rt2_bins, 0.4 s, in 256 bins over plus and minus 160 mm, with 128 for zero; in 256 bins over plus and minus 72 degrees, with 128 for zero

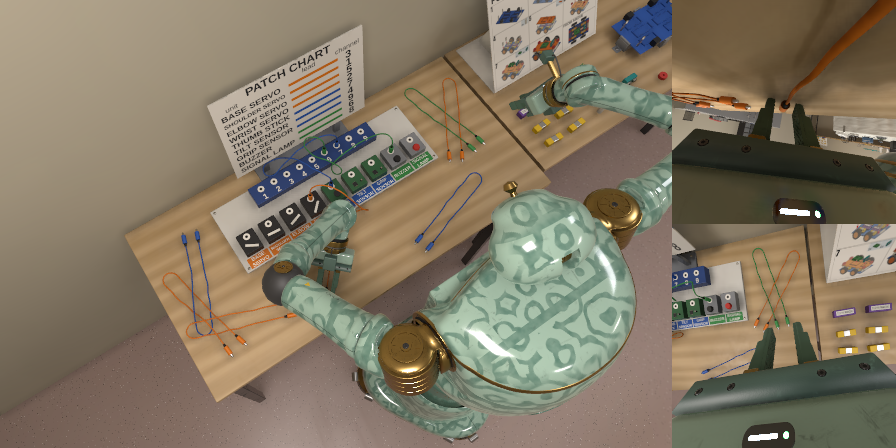R 418 -402 249, 49 5 -87, 8 -100 -1, 26. L 328 241 15, -53 54 -65, -71 -71 0, 26. Base. Camera 35 424 1412, 29 -21 -93, -55 -83 1

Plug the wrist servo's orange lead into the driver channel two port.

0 128 128 128 128 128 128 195 128 128 130 127 128 128 255 128 128 128
